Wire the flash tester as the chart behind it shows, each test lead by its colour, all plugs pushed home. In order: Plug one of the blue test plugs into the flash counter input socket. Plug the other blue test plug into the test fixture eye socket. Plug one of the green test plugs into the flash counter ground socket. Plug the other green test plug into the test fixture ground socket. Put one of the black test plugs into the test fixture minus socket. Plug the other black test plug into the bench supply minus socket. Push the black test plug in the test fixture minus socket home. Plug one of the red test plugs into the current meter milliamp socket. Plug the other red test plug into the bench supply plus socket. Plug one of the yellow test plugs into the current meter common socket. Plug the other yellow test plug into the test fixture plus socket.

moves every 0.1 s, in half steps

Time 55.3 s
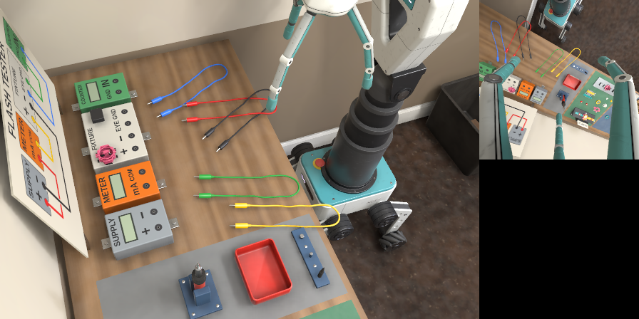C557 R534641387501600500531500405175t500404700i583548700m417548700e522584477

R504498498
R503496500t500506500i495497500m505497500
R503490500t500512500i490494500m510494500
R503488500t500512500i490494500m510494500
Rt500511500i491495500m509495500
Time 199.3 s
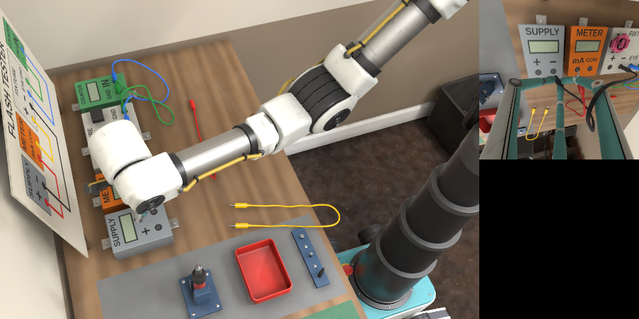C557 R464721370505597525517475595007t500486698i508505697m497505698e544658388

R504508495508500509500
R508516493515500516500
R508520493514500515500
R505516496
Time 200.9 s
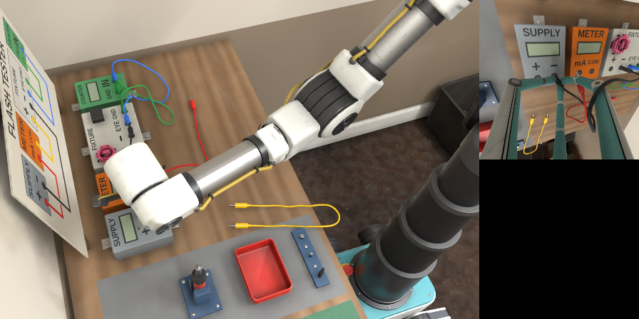C557 R464727369497595531519470593007t500486698i508505697m497505698e547661387

R504514498
R504514498
R506514499
R504516501
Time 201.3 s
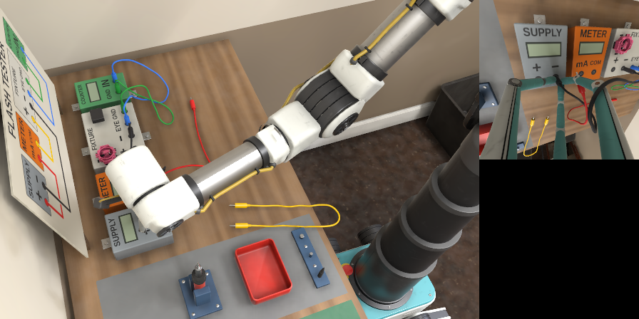C557 R464729369497595531519470593007t500487698i507506697m498506698e547661387

hold
hold
hold
R506506502
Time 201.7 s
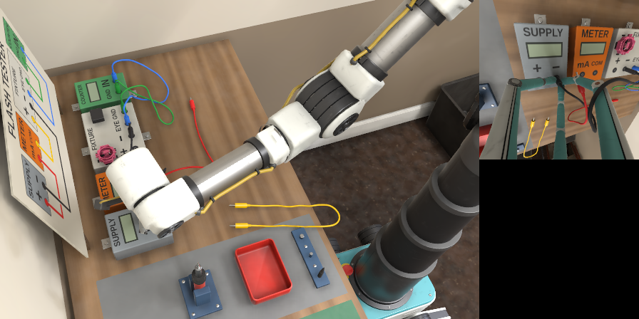C557 R464730369497595531519470594007t500487697i507506697m498506698e548661387

hold
hold
R503502500t500514496
R503498500t500509498i490493496m508490495e492496504
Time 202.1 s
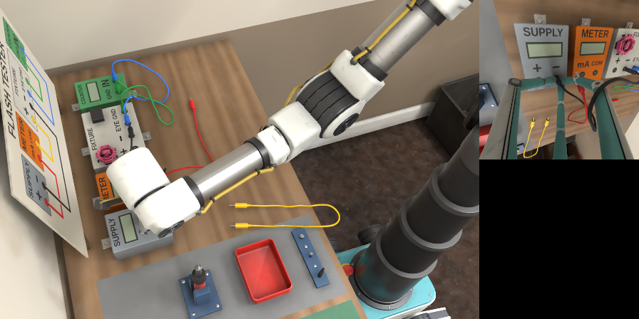C557 R464730369497595531519470594007t500487698i507506698m498506698e548661387

R502498497t500502500i500498499m496497499e492498504
Rt500497502i506502502m488502502e495498504
Rt500496501i507503502m487502502
R503498500t500496501i507502502m490503502
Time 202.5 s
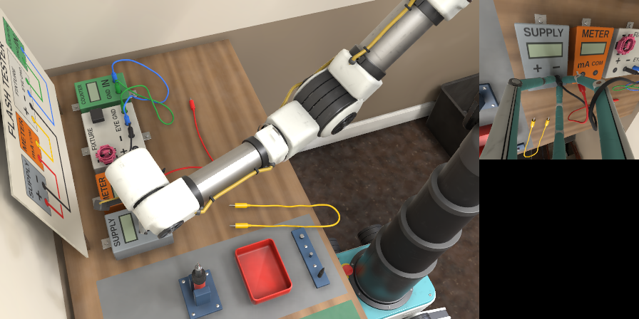C557 R464730369497595531519470593017t500484699i513508699m488507699e547661388

Rt500498500i505502501m497501500
R503496500499500502500
R502488501488500499500t500501500m501500500
R500478503477500498500
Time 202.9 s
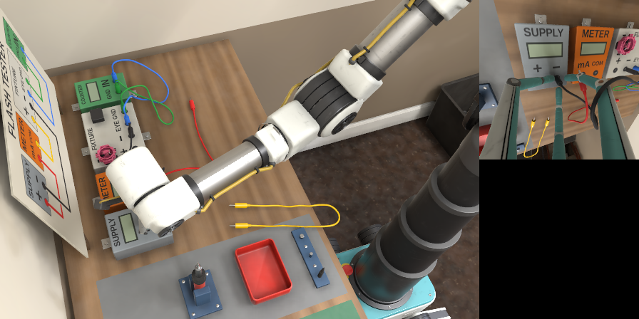C557 R464730369497596529519472594024t500482699i517510700m485508699e547662389

R500472507470502497500i498499499
R500472507467502498500
R500474507467502498500
R498474506470502497500
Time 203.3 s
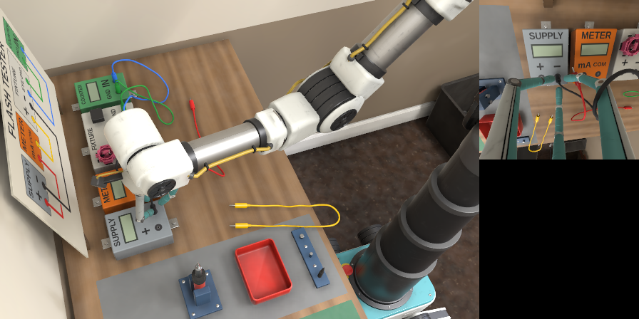C557 R463725369499600509520491598022t500483699i516509699m485509700e549664393

R501482506480500497500
R502488501490500500500
hold
Rt500503500i498499500m502499500
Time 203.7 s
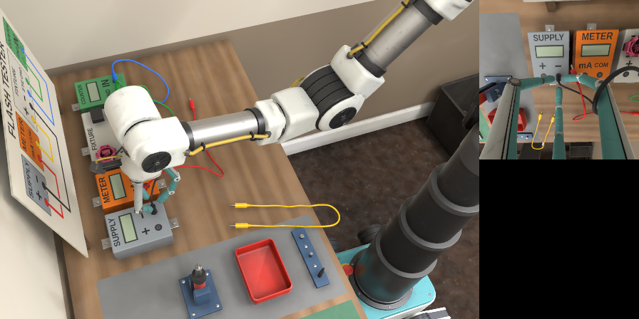C557 R463723369500600500520500598022t500483699i516509699m485509700e550665395

Rt500505500i496498500m504498500
Rt500505500m504498500
Rt500505500i496498500m504497500
Rt500505500i496498500m504497500
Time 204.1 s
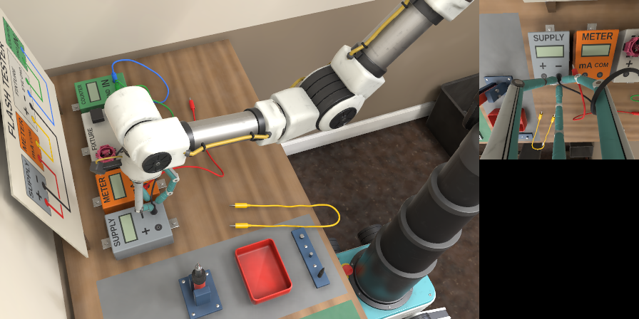C557 R463723369500600500520500598011t500489699i511507699m489506700e550665395

Rt500505500m504497500
Rt500505500i496498500m505498500
Rt500505500i497498500m505498500
Rt500506500i496498500m505497500
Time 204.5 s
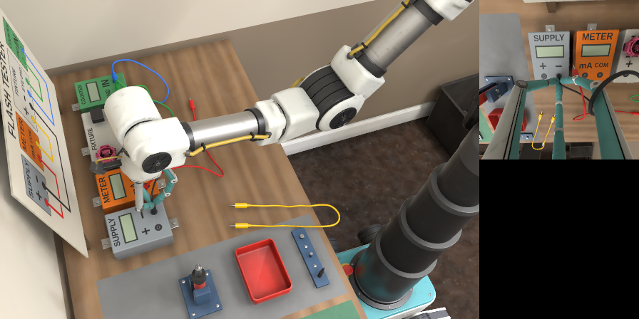C557 R463723369500600500520500598002t500494700i507505699m494504700e550665395

Rt500507499i496497500m506497499
Rt500503499i495496500m507496499
Ri494496499m503498498
Ri493496498
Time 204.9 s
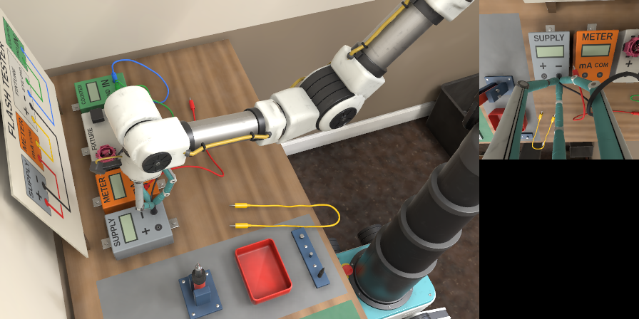C557 R463723369499600500520500598002t500494701i507504701m494504701e550665394

Rt500509497i491495496m510495496
Rt500514494i485491493m516491493
Rt500519492i479488490m521488490
R503500500
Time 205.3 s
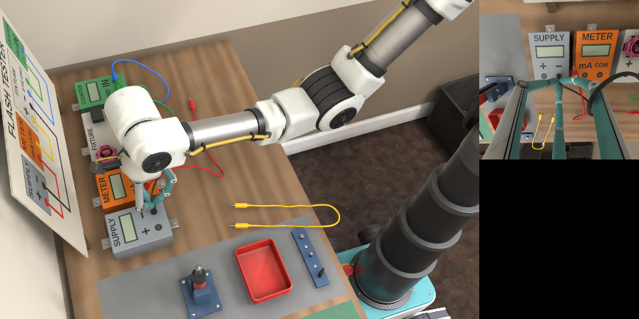C557 R463723369500600500520500598001t500495700i507504700m494503700e550665395

R503506500
R503514500
R503522500t500517493i480489491
R507526500t500511496i489494495m513492495
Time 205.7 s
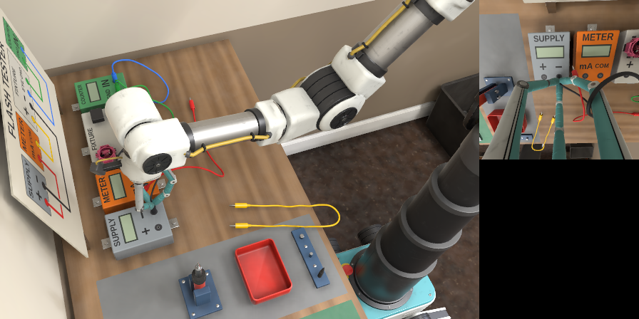C557 R463724369499600500520501598000t500495700i505503700m494504700e550665394

R509532502501500498500t500510497i490494496m512492496
R510538503
R512542504
R513546502
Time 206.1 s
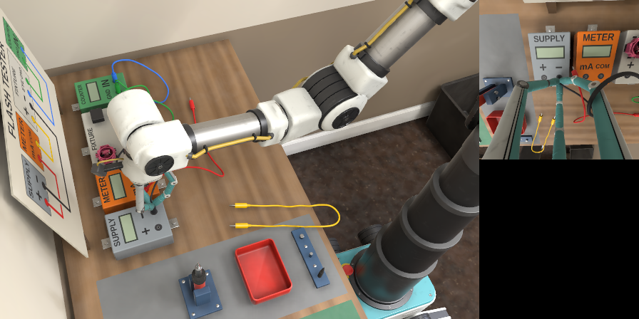C557 R463725368498600500520501598000t500496700i506503700m494505699e550665394

Rt500511497i488493496m513491496
R509538504t500513495i484494494m513491495
Rt500514495i483493494m515491495
Rt500515494i481493493m516490494
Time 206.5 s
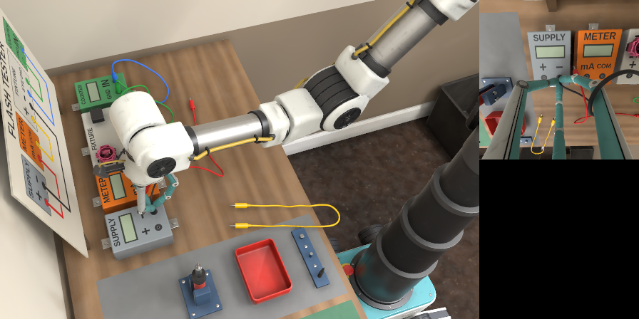C557 R463726368498600500520501598001t500495700i509501699m495503698e550666395

Rt500516494i480492493m517489494
R509536504t500517494i479491493m519489493
Rt500518493i478491492m520488492
Rt500520492i476490490m521487491
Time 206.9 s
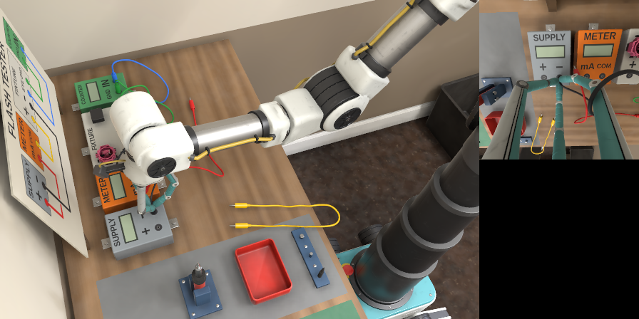C557 R463726368498600500520501598000t500495700i509501699m496503698e551666395

R506522502i474489490m523486491
R503504500t500521492m523486490
R501500498t500515494i479492492m517489493
R501500498t500499498i493500497m501498498
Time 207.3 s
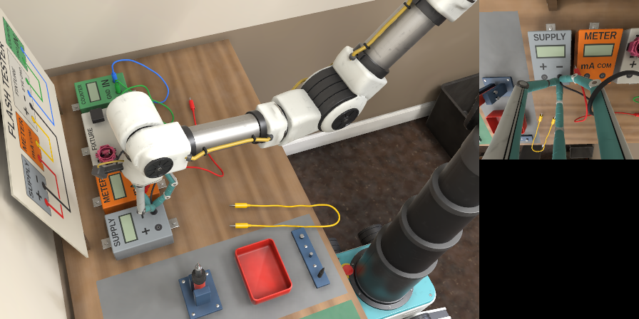C557 R463726368499600500520500598000t500495700i509502700m496503699e550665394

Rt500486499i506507499m488506500
Rt500484500i509509500m486507501
Rt500487501i511510501m486508501
Rt500496501i505504501m495503501
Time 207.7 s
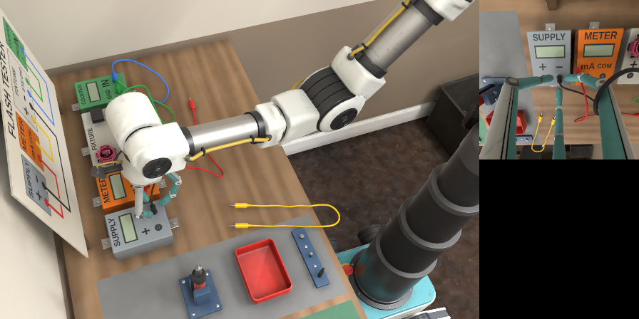C557 R463726368500600500520500598031t500479699i519511700m481511699e550665394

Ri501500500
Ri499499500m501499500
R502482497
R501464496e490494503
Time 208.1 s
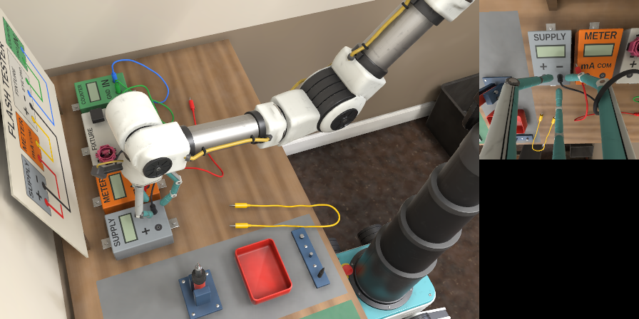C557 R463725368500600500520500598030t500479700i518511700m482510700e550665394

R502444497499502502500e490494503
R503436502496506505500t500502500i498499500m502499500
R505436516490514510500t500506498i494497498m506497498
R507444530484524518500t500502500i499499500m501500500
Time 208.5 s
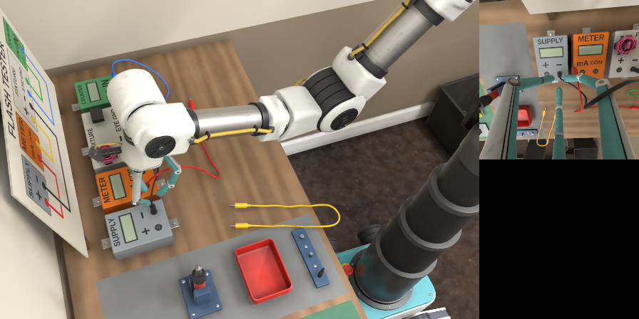C557 R463714369495600496525505597021t500483699i515509699m485509699e551666394

R508456546479530522500m499500500
R509468554476534522500m498501501
R509476562474534521500t500499500
R509484564474534521500
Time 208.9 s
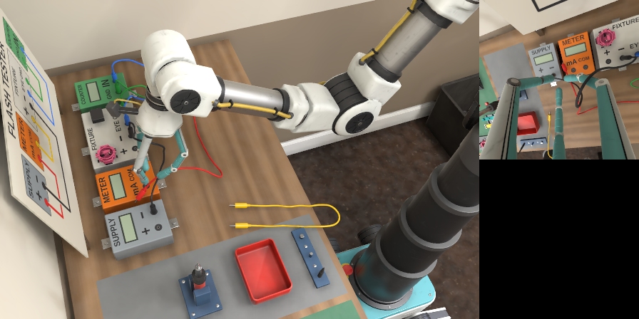C557 R463708379479596483543525587025t500481700i516509699m483510699e561672397

R508486566473532520500e556528522
R509488564470532520500e556526519
R507488565468530519500
R508490563468530516500
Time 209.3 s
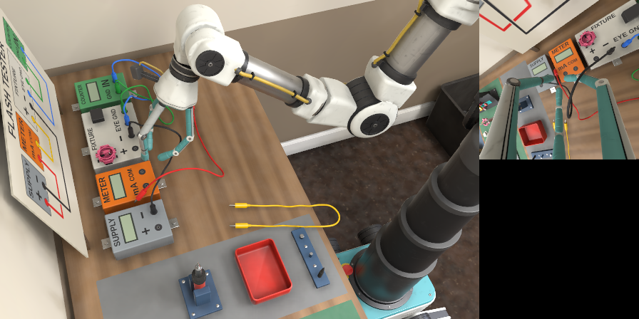C557 R463706390463588471554546570026t500481700i516509699m483510699e572678400

R506490559469528514500
R506490552472524514500
R507492545476520512500
R505494536478516509500
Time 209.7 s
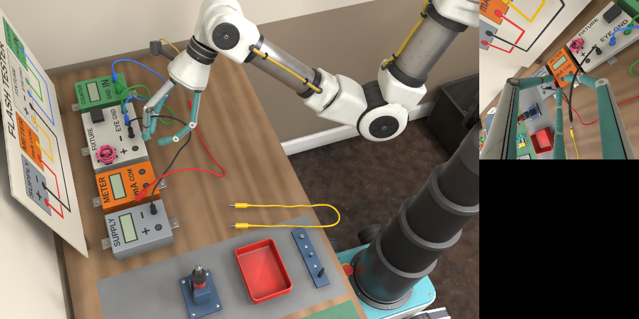C557 R463704399451579462559561552026t500481700i516509699m483510699e579680400

R505496524486510505500
hold
hold
hold
R510500513504500495500t500496500i504502500m496502500
